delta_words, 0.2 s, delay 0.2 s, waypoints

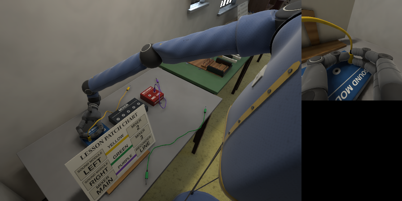R -308 811 550, 8 19 -98, -100 0 -8, 4, tips 0 -16 160, 15 8 160, -15 13 161. Base. Camera 1665, 2 69 73, 100 -4 0

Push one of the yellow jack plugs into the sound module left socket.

R down 1 tipaway 0 open 14t500493499i500513500m500510498 B500501500
